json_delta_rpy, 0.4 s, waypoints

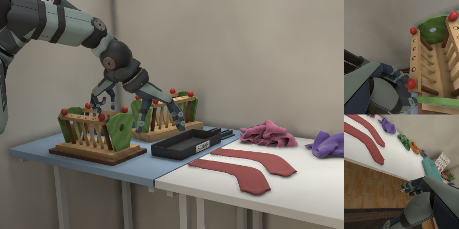R 503 -358 251, -1 0 -100, 100 0 -1, 81, tips 13 -10 103, 18 89 104, 3 90 105, -11 90 102. L 442 225 195, 19 18 -97, 97 -20 15, 34, tips 13 -16 104, 20 -62 106, 5 -62 105, -8 -33 55. Base. Camera 260 -1486 531, 23 95 -21, 97 -25 -4

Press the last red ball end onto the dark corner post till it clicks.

{"right": {"position": {"x": -0.6, "y": -0.3, "z": 0.1}}, "left": {"position": {"x": 0.2, "y": 0.0, "z": -2.3}, "rotation": {"roll": 0.0, "pitch": -0.1, "yaw": -0.1}, "grip": 0.41, "thumb": {"thumb_x": 0.3, "thumb_y": -0.8, "thumb_z": 0.1}, "index": {"index_x": -0.3, "index_y": 0.7, "index_z": -0.3}, "middle": {"middle_x": 0.0, "middle_y": 0.0, "middle_z": 0.1}, "ring": {"ring_x": 0.0, "ring_y": -0.1, "ring_z": -0.4}}, "base": {"forward": 0.0, "left": 0.1, "turn_left": 0.0}}
